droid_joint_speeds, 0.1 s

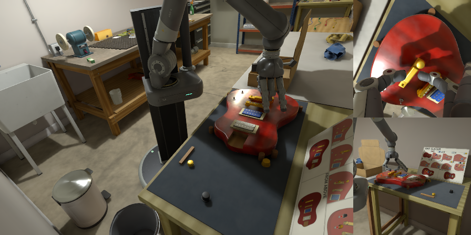R joints -60 16 -8 112 -14 60 51, 353 379 930, 1 0 -100, 96 -28 1, 25, tips 0 -25 158, 30 124 157, 0 23 160, -30 123 159. Torso joints 673. Base. Camera 995 -121 1386, -81 13 -58, 24 96 -11

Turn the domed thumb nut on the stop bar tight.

[0.05, 0.27, 0.01, -0.39, -0.01, 0.15, -0.09, 0.84, 0.000, 0.000, 0.000, 0.000, 0.000, 0.000, 0.000, 0.000, 0.000, 0.000, 0.000, 0.000, 0.000, 0.000, 0.000, 0.00]
